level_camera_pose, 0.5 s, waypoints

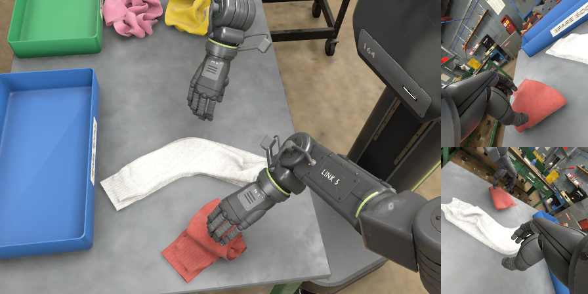R 8 705 536, 0 100 0, -43 0 -90, 40, tips 13 13 104, 17 66 105, 4 66 106, -10 66 102, -23 68 92. L 36 737 289, -20 97 -12, 85 23 47, 50, tips 13 -8 104, 18 -70 105, 4 -70 105, -10 -71 102, -23 -73 92. Base. Camera 1626, 3 85 53, 100 -3 0
R502676384500600500457500410040t500500500i500500500m500500500r500500500l500500500 L509684322480597488585523547050t500500500i500500500m500500500r500500500l500500500 B500500500

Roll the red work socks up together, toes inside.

R502676384500600500457500410041t500499500r499500501 L510695324467593484584537540050r500501500l500501501
